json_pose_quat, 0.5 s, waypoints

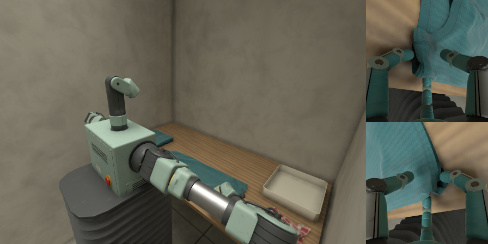R 351 -314 841, 48 30 -82, -76 -33 -56, 50, tips 0 -33 147, 28 17 147, -29 16 147. L 349 270 840, 48 -30 -82, 76 -33 56, 50, tips 0 33 147, 29 -17 147, -29 -17 147. Base. Camera -254 -624 1531, 67 65 -36, 70 -71 2
{"right": {"position": [0.351, -0.314, 0.841], "rotation": [0.267, -0.804, 0.516, -0.128], "gripper": 0.050, "thumb": [0.000, -0.033, 0.147], "index": [0.028, 0.017, 0.147], "middle": [-0.029, 0.016, 0.147]}, "left": {"position": [0.349, 0.270, 0.840], "rotation": [0.269, 0.806, 0.512, 0.127], "gripper": 0.050, "thumb": [0.000, 0.033, 0.147], "index": [0.029, -0.017, 0.147], "middle": [-0.029, -0.017, 0.147]}, "base": [0.000, 0.000, 0.000]}

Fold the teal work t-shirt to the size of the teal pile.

{"right": {"position": [0.351, -0.338, 0.873], "rotation": [0.211, -0.829, 0.511, -0.088], "gripper": 0.054, "thumb": [0.000, -0.035, 0.147], "index": [0.031, 0.018, 0.147], "middle": [-0.030, 0.018, 0.147]}, "left": {"position": [0.351, 0.294, 0.872], "rotation": [0.212, 0.829, 0.510, 0.089], "gripper": 0.053, "thumb": [0.000, 0.036, 0.147], "index": [0.030, -0.017, 0.147], "middle": [-0.031, -0.018, 0.147]}}
